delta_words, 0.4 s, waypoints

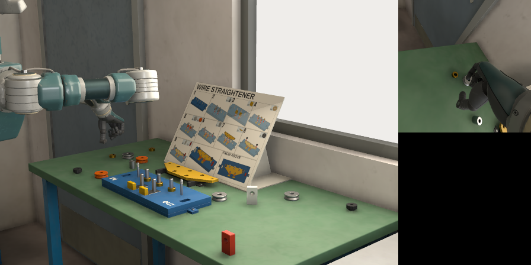R -339 529 2085, 0 100 0, 34 1 94, 21, tips 17 22 106, 17 72 107, 6 43 74, -10 40 66, -21 39 59. Base. Camera 602, 0 23 97, 100 2 0

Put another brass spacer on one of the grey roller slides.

R right 106 down 15 away 106 cw 5 open 1t500500500i500500501m500500500r500500500l500500500
